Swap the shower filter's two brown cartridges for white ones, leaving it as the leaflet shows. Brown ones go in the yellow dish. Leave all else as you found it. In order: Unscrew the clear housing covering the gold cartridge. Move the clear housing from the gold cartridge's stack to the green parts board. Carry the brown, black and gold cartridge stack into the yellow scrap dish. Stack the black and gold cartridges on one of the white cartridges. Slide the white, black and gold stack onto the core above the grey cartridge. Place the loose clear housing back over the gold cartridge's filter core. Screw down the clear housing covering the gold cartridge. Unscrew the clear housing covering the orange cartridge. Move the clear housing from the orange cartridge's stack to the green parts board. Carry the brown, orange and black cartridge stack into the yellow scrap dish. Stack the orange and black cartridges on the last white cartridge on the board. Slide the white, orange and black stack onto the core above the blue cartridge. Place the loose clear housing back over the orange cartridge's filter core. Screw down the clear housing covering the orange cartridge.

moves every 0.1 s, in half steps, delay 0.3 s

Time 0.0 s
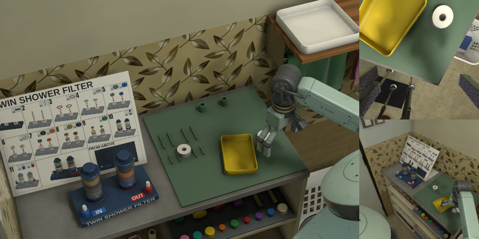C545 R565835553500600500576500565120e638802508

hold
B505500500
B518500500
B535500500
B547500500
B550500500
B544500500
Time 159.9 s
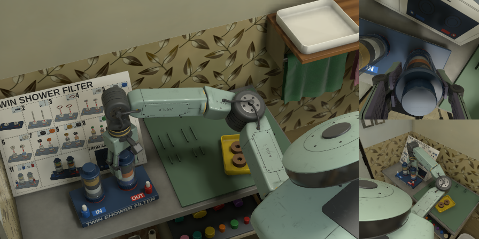C545 R450834534500600500580500560056e537795546

R501500502500612500500e504484494
R501500502500610500500e501494497
R501500502500612500500e501496497
R503500501500614500500e498504501
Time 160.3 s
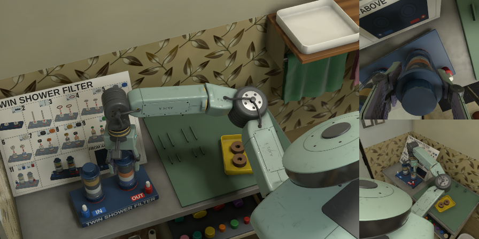C545 R450834533500600500598500482056e538789544

R503500501500614500500
R503500501500612500500e499504503
R503500501499610498500
R503500501499614498500e499506503
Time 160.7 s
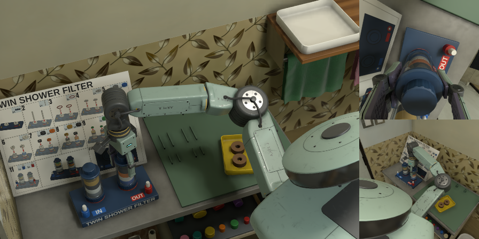C545 R450834534500600500563500423056e539789544

R504500500500612500500e502506504
R504500498500612500500e503502501
R504500498500610500500e501504502
R504500498497612499500
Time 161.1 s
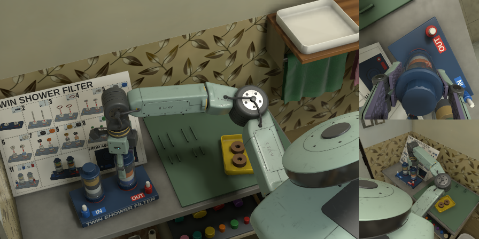C545 R450834534500600500477500403056e539788544

R502500499498610501500e500498500
R502500499498614501500e501502502
R502500499500612500500e503500501
R501500497500612500500e501504502
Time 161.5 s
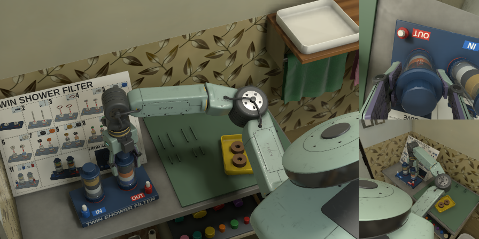C545 R450834534500600500414500450056e539788544

R501500497500612500500
R501500497500610500500
R501500497500606500500e502496499
R499500498500580500500
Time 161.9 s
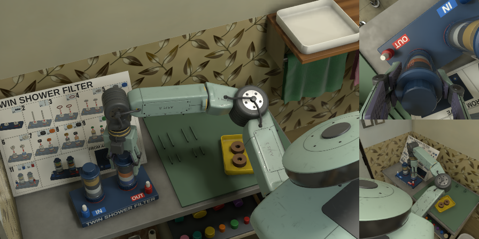C545 R450834534500600500404500529056e539789544

R499500498500546500510e499506503
R500500500500522500500
R500500500500508500500
hold
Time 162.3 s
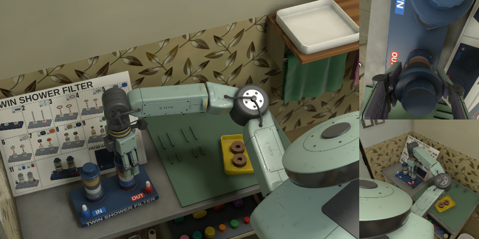C545 R450835534500600500446500584056e539787543

hold
R500500500500454500500
R500500500500408500500
R500502500500386500500
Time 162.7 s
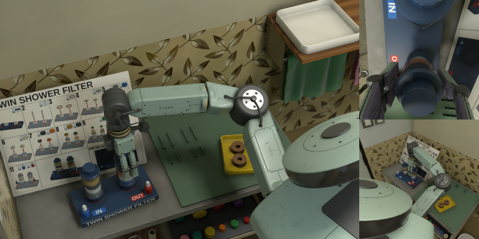C545 R450835534500600500456500590067e539787543

R500500500500386500500
R500500500500388500500
R500500500500386500500
R500500500500388500500e491532509
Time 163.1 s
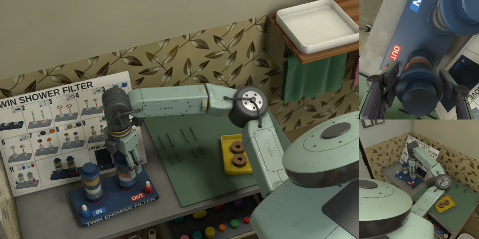C545 R450835534500600500416500555067e538791545

R499500498500386500500
R497500499500386500500e498504501
R500500500500384500500
R501500502500386500500
